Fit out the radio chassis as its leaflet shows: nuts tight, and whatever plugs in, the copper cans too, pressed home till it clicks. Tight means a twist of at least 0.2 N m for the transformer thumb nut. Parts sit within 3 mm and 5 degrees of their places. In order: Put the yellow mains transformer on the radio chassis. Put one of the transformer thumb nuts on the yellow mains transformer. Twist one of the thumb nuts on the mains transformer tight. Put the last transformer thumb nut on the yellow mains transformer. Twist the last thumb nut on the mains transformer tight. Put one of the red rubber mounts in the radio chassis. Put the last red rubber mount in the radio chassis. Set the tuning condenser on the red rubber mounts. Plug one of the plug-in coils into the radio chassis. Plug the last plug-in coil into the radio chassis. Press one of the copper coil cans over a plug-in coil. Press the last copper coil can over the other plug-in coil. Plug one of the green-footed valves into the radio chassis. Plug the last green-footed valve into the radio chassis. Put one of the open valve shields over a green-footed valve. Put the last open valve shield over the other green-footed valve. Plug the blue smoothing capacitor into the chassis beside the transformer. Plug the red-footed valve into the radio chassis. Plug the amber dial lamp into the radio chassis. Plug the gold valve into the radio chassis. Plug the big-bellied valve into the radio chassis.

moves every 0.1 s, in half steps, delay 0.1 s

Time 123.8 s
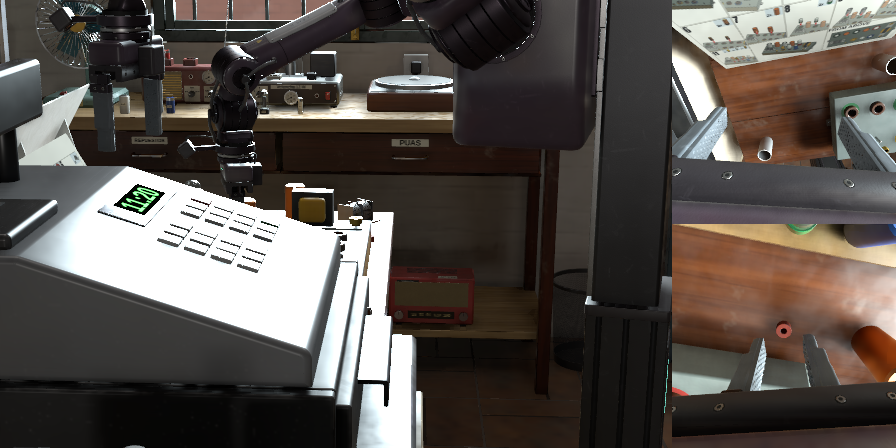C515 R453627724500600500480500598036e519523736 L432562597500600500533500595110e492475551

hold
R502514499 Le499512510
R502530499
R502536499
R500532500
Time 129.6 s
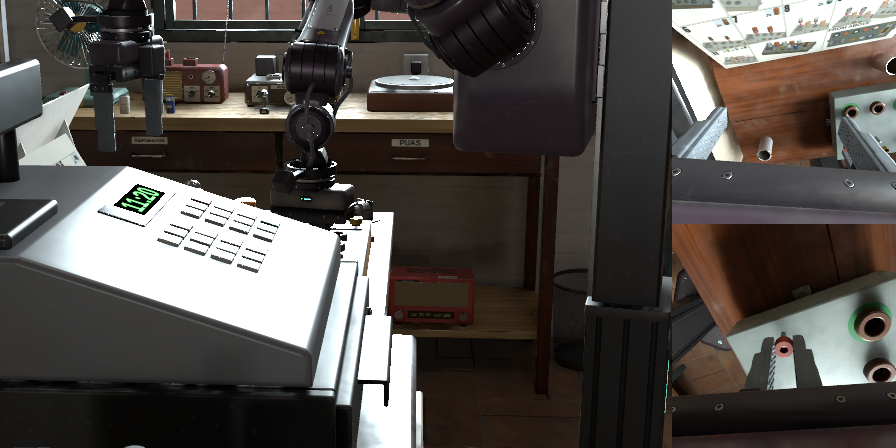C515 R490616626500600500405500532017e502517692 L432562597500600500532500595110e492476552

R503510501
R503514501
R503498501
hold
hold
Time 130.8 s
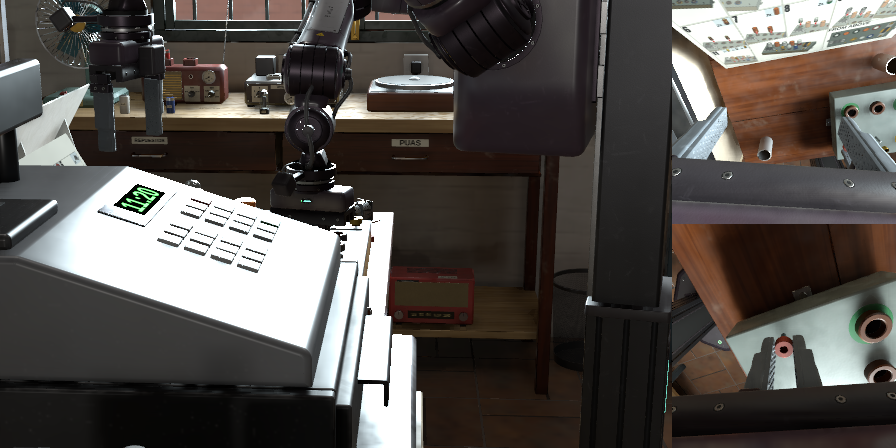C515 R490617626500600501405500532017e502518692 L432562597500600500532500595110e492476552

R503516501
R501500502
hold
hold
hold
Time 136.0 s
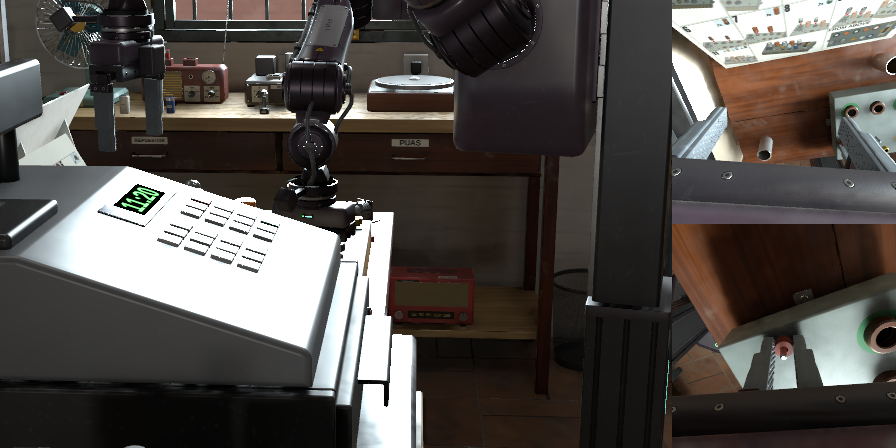C515 R490622626499600500405499532025e502521691 L432562597500600500532500595110e492476552

hold
R505498502
R505484504
R505464509499500498509
R507450526499504498500
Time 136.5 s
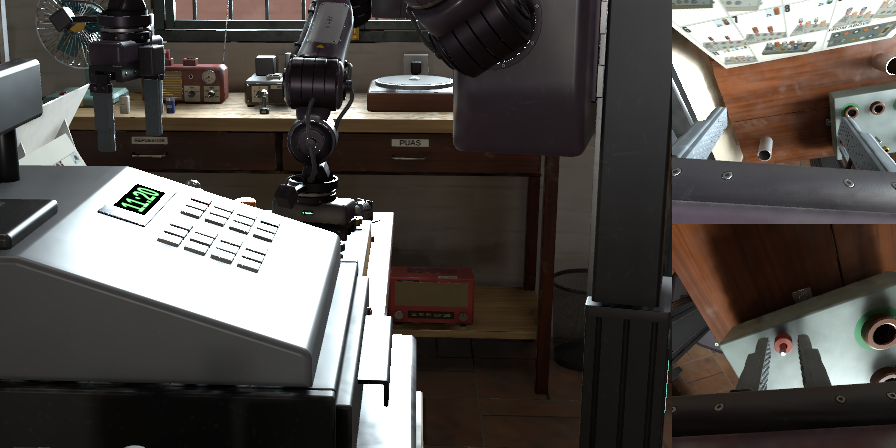C515 R490620626499600500405499532027e502521692 L432562597500600500532500595110e492476552

R513442548499510498500e510460552
R516448571500516500500e518444566
R519460590500522500500e525454580
R523474601499526498500e533476594
R524486606499526498500
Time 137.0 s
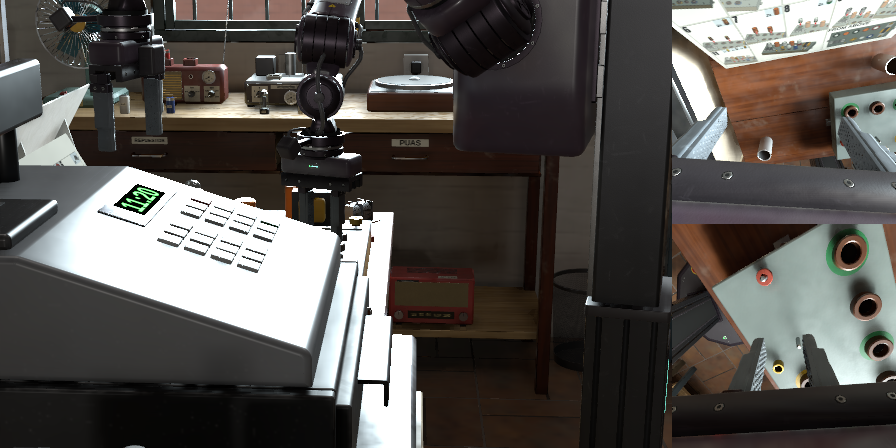C515 R493607644500600500411500545036e506509708 L432562597500600500533500595110e492476552

R523494604502526499500
R523496604502526499500
R523500604500526500500e563498586
R524504606500526500500e571500584
R524506606502526499500e574504576
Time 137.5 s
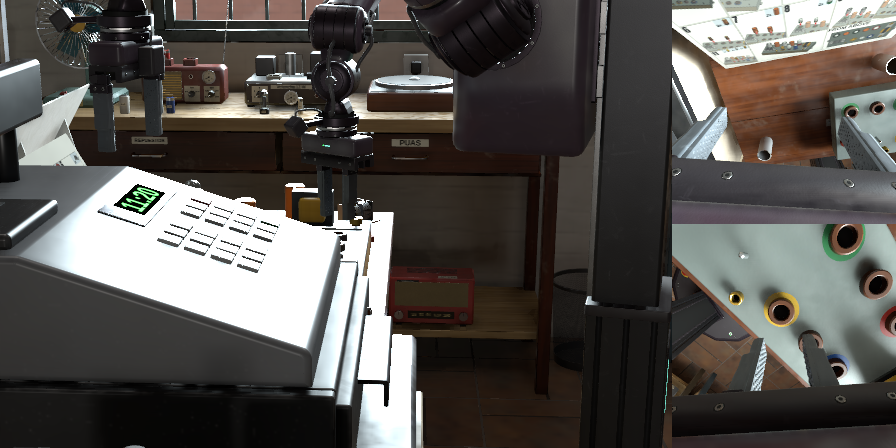C515 R499606673500600499425500566036e520508735 L432562597500600500532500595110e492476552

R522508607502526499500e579508569
R521510605500524500500e586510562
R523510604500524500500e589512554
R523510604502526499500e587520546
R523510604503526501500e590526540
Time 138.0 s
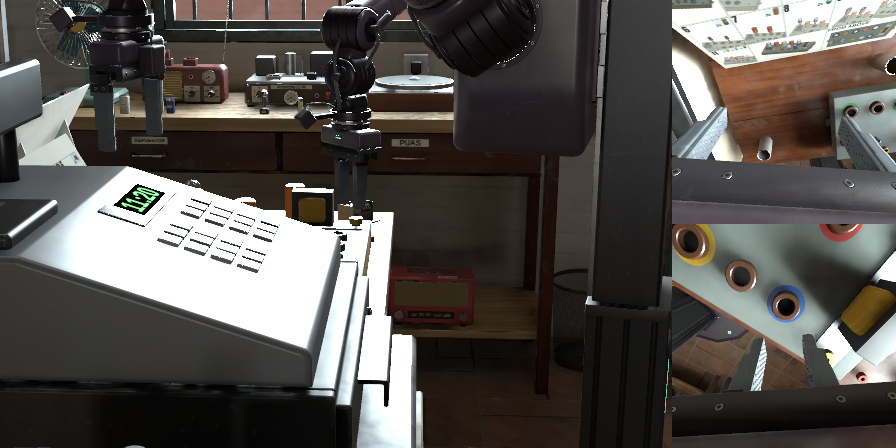C515 R504608703500600499444501583036e544510754 L432562597500600500532500595110e492476552

R524516603502526499500e588526532
R523518604502526499500e580522522
R522522602500526500500e571520513
R522528598500526500500
R519536590503524501500
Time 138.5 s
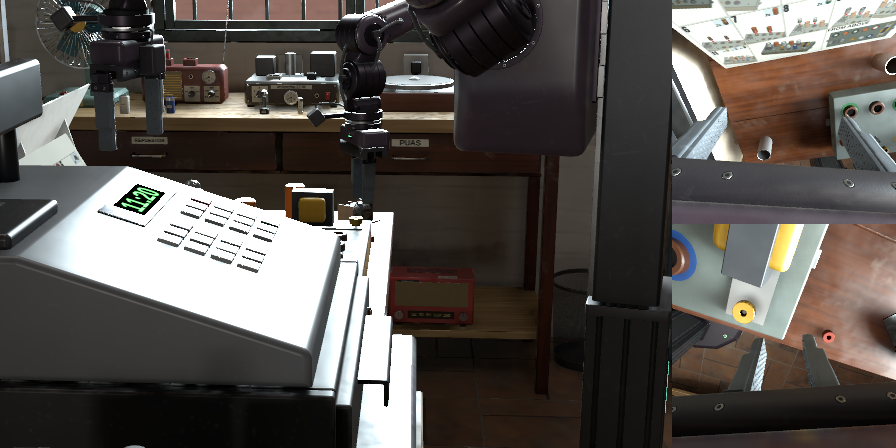C515 R510614732500600499466501594036e569517762 L433562597500600500533500595110e492476552

R516544580503520501500
R512546555503514501500
R509546529502508499500e496518502
R504532511e492516502
R501512502
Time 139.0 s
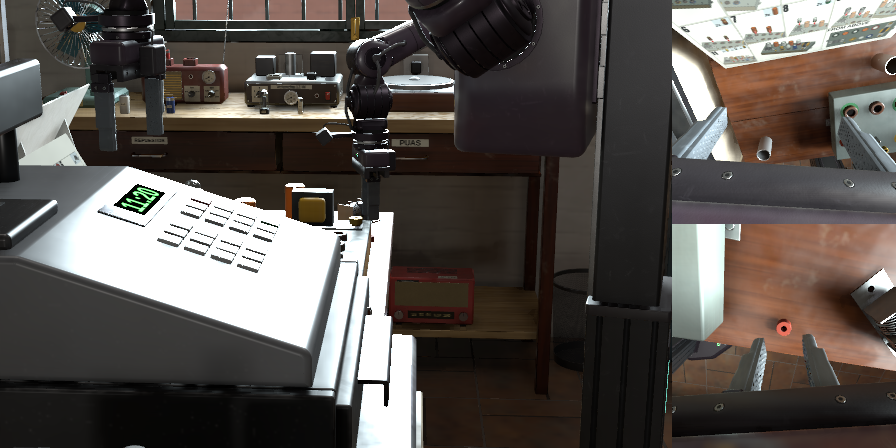C515 R513626748501600500480501598036e577522763 L433562598500600500532500595110e492476552

hold
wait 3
R501498497
hold
hold
R503500496
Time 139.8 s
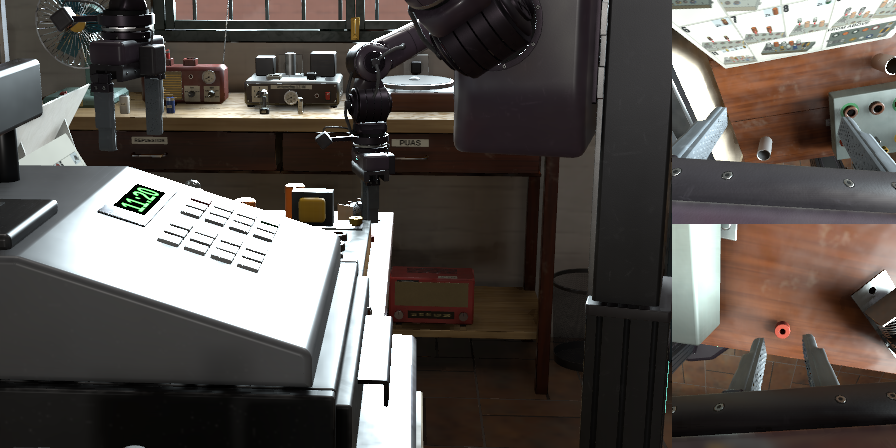C515 R512627748500600500480500598036e576523763 L433562598500600500532500595110e492476552

R503514496
R501528497
R501534497
R501532497
R502524499
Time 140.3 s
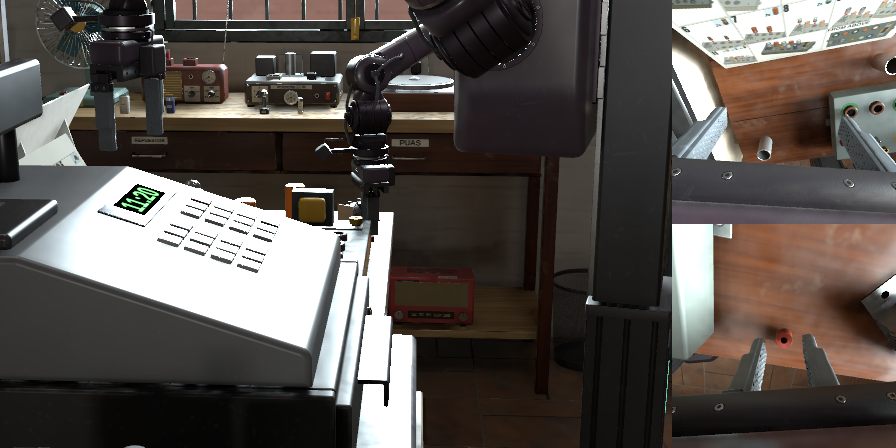C515 R512633747501600500480500598036e574524763 L433562598500600500532500595110e492476552

R502516499e495512498
hold
hold
R501498497
R501500497500500500471
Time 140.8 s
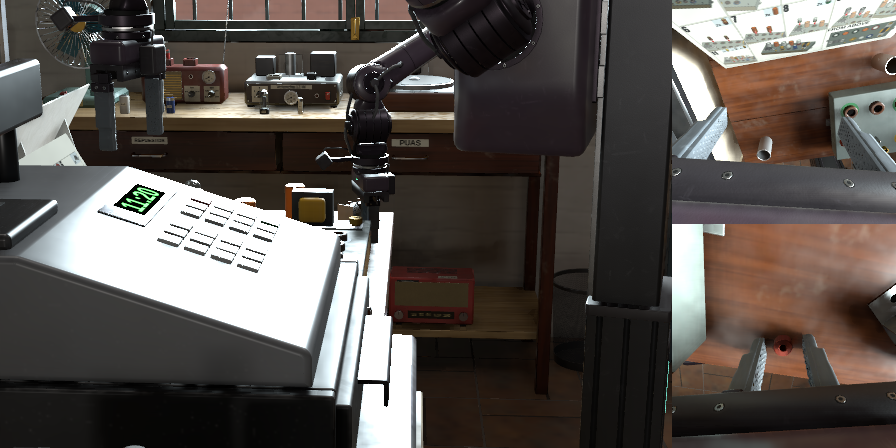C515 R512637747500600500480500598036e573526763 L433562598500600500532500595110e492476552

hold
hold
hold
hold
hold
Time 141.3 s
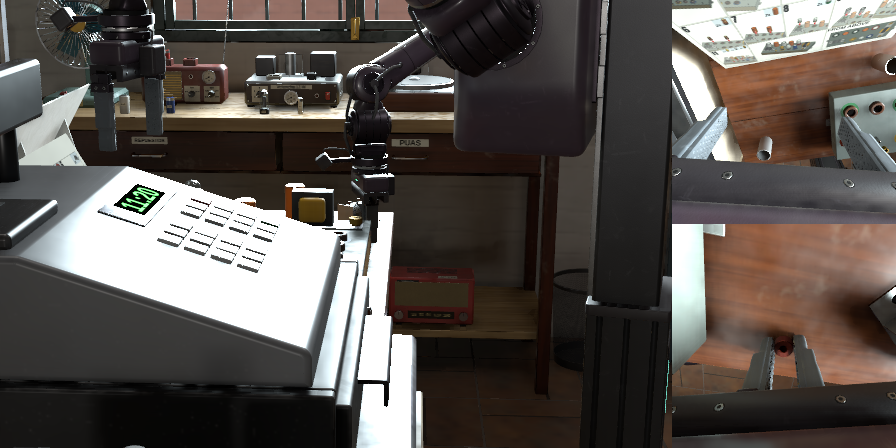C515 R512637747500600500480500598017e573526763 L433562597500600500532500595110e492476552

hold
hold
R501488497
R501470497
R501450490500496500500
R498434476500488500500
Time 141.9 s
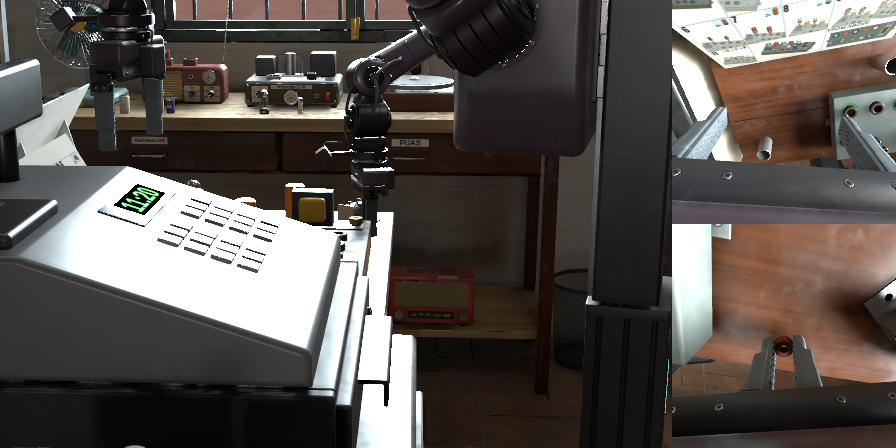C515 R512633747500600500479500598016e574526763 L432562598500600500532500595110e492476552

R492430456500480500500
R488434436500470500500
R484444420500464500500
R481458410500464500500
R479470404500464500500e424480489
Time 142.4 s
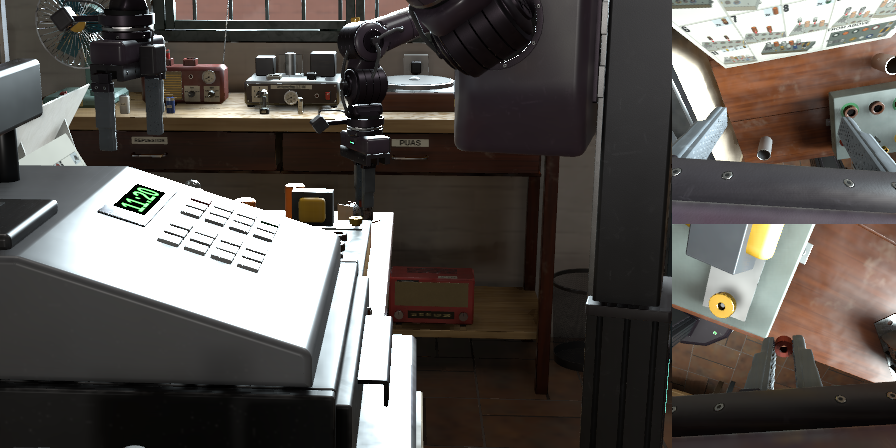C515 R509615731500600500455500589016e573522763 L433562597500600500532500595110e492476552

R480478401499464498500
R480484401499464498500
R481490399498464501500e412488473
R481492399498464501500e405474461
R482494400500464500500e402474451
